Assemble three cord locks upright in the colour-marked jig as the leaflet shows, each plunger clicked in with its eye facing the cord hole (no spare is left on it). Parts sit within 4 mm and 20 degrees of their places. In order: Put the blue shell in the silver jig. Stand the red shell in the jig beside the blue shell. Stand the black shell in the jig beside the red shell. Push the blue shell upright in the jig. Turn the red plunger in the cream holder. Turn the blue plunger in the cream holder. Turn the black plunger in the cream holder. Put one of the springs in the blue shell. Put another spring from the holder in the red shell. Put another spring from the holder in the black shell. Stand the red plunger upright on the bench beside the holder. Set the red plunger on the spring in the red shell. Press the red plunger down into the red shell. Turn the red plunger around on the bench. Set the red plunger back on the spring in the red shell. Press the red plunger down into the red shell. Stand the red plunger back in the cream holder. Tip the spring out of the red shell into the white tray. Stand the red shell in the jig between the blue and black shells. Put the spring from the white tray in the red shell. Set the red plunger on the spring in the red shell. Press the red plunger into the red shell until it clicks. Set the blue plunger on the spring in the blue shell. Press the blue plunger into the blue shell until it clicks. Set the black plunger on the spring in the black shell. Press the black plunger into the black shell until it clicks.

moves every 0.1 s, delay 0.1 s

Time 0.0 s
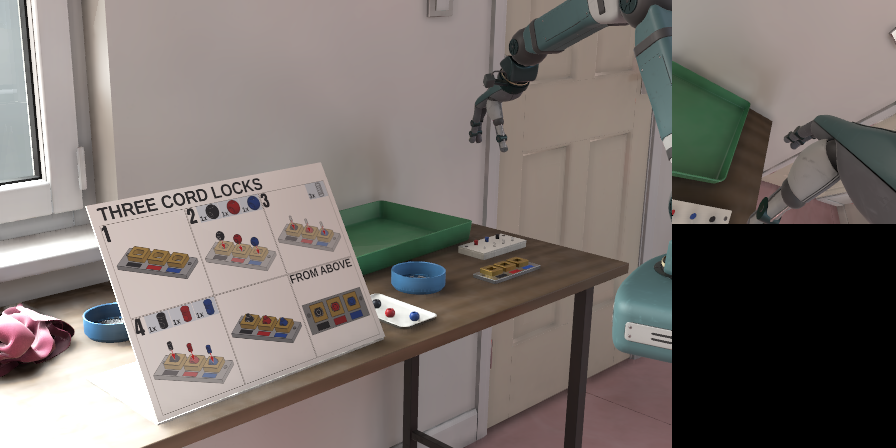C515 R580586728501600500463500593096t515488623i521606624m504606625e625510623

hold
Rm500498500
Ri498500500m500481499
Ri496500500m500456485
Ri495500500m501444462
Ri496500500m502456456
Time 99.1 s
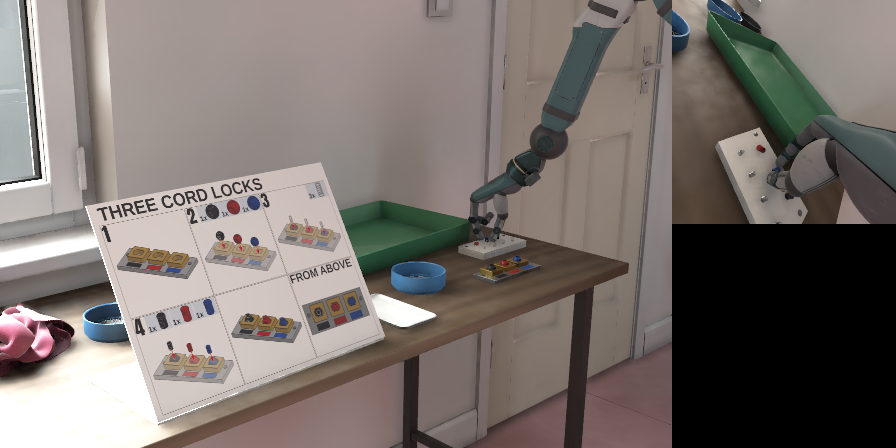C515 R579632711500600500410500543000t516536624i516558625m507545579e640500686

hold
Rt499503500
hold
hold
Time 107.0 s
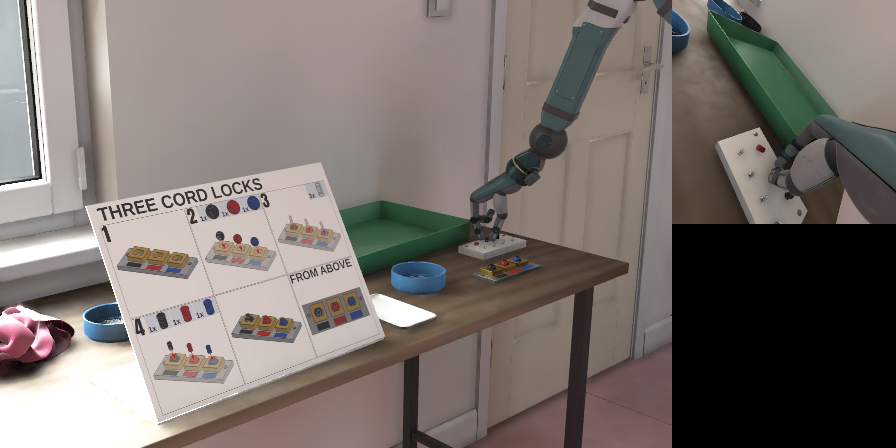C515 R579632711500600500410500543000t515536624i517557625m506543572e640500686

hold
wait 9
Rt500501500i500499500m500500501
Rt500496500i501504500m500500503
Rt500495500i500505500
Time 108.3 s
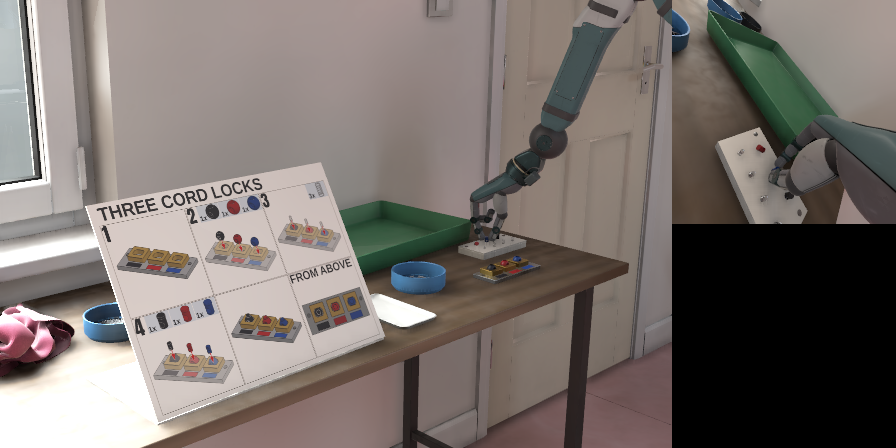C515 R579632711500600500410500543000t515536624i516557626m506543572e640500686

Rm500501503
Rt501498500i498502500m500501503
Rt502499500
Rt502501500i499499500m500500502
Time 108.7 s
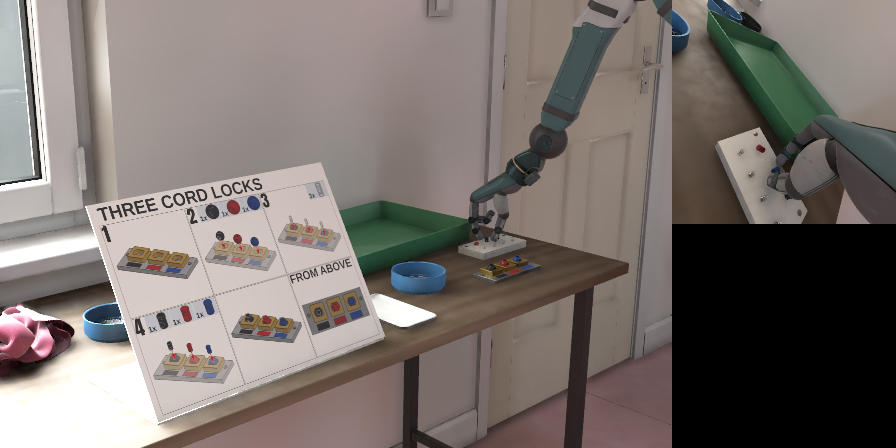C515 R579632711500600500410500543006t516532624i515562625m506544576e640500686

Rt501503500i500497500
Rt501506500i501495500m500500501
Rt500507499i501493499m500501501
Rt499506499
Rm500500501
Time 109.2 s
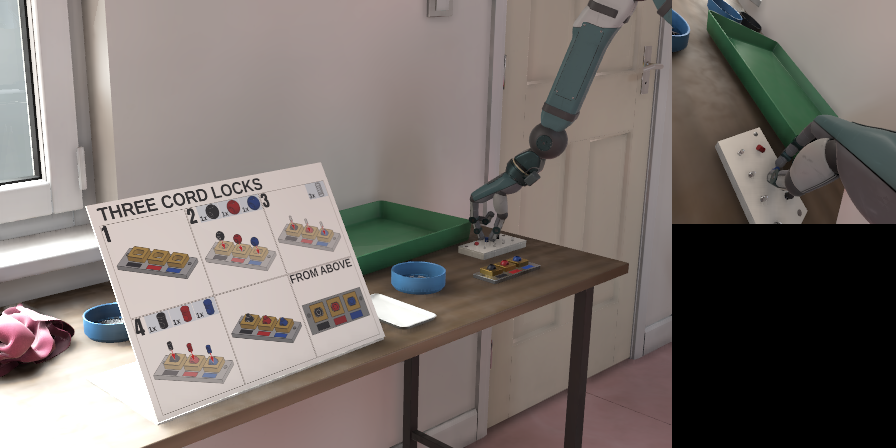C515 R579632711500600500410500543000t517536624i516558626m506544577e640500686

Rm500500501
hold
Rt499503499
hold
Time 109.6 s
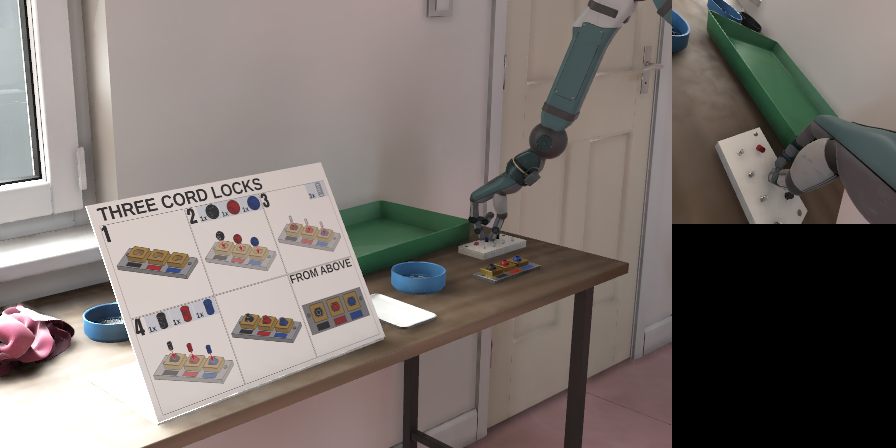C515 R579632711500600500410500543000t516537624i516557625m506544578e640500686

hold
Ri501496499
Rm500500501
Rt500499500i501501500
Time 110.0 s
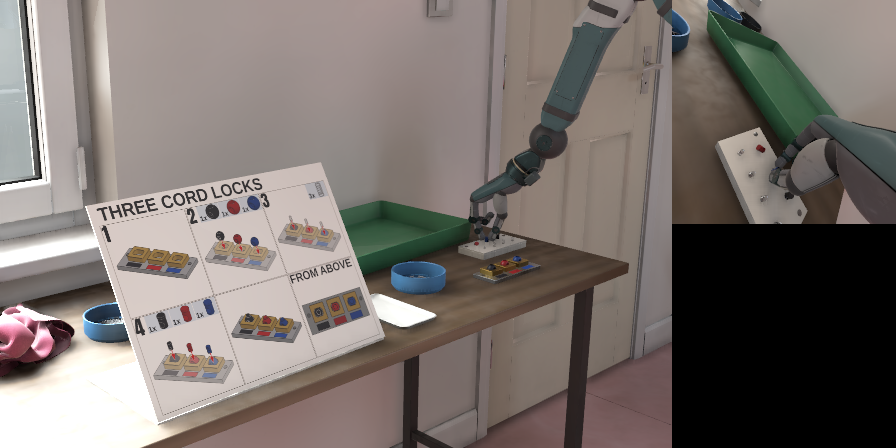C515 R579632711500600500410500543000t515537624i516557625m506545579e640500686

Rt500496500i501504500
Rt500495500i501505500
Ri500504500
Rt501498500i498502500
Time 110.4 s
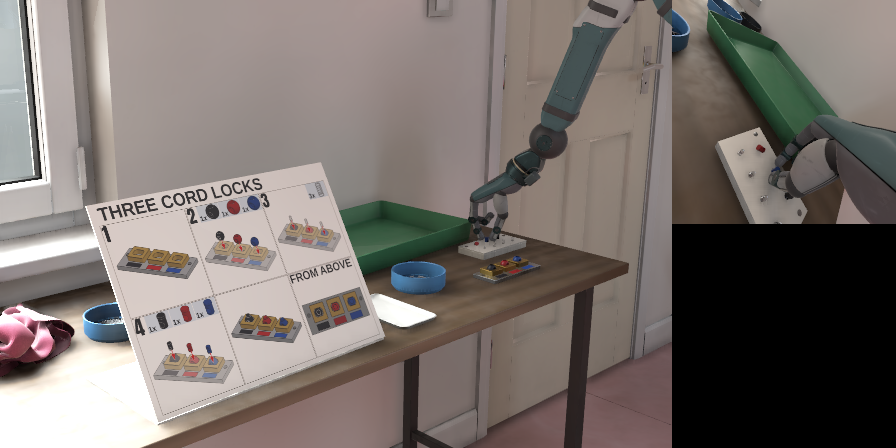C515 R579632711500600500410500543003t514534624i517560625m506544579e640500686

Rt502499500
Rt503500500
Rt502502500i500498500
Rt501504500i500496500
Rt500507499i501493499
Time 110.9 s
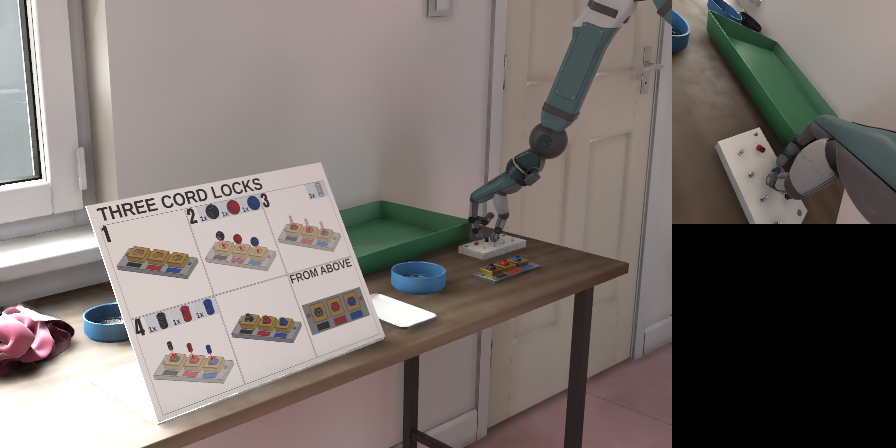C515 R579632711500600500410500543004t517534624i516560625m506544579e640500686

Rt499506499i501493499
hold
hold
hold
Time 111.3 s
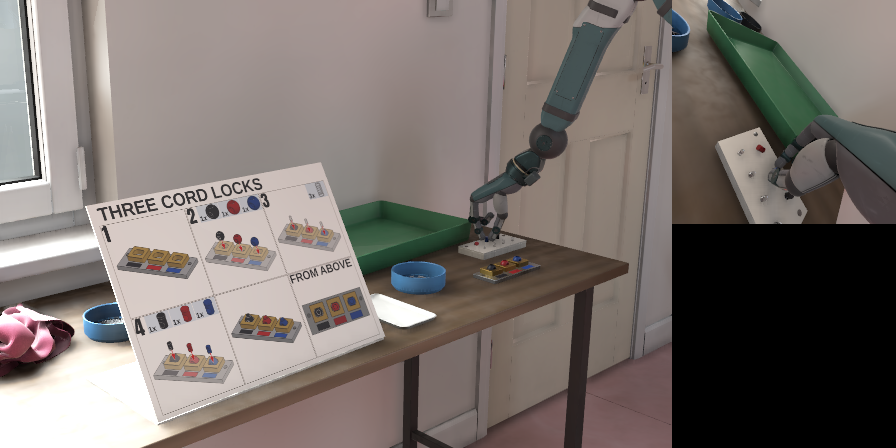C515 R579632711500600500410500543000t516537624i516556625m506544579e640500686

hold
hold
hold
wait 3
Rt500501500i500500499
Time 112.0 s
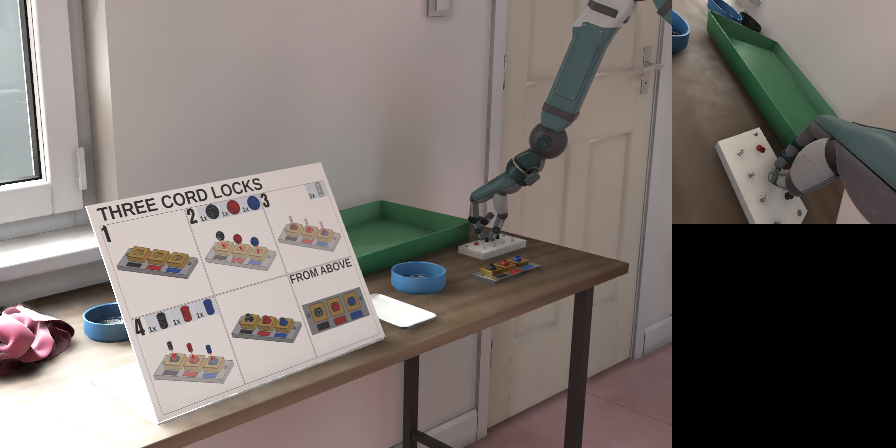C515 R579632711500600500410500543000t516537624i516556625m506544579e640500686

Rt500497500i499504500
Rt500495500i499506500
hold
Rt499497500i500503500
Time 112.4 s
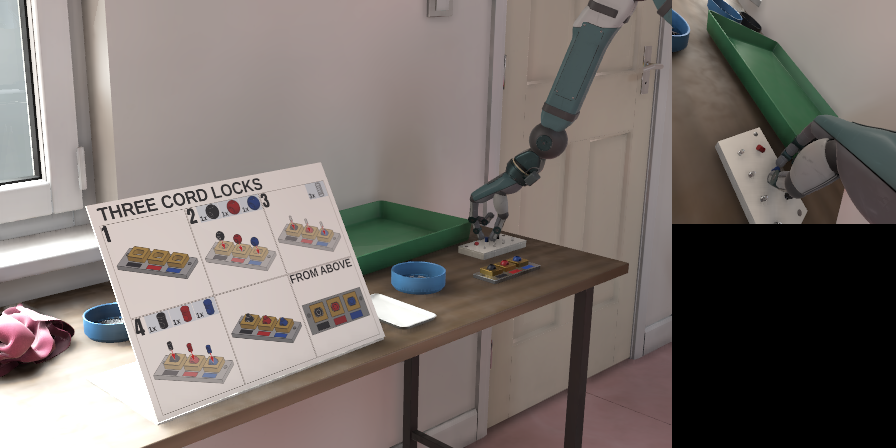C515 R579632711500600500410500543005t516533624i515561625m506545579e640500686

Ri501501500
hold
Ri499500500
Ri499500500m500499498
Rm500498496
hold
R504497503500501500500m500499498
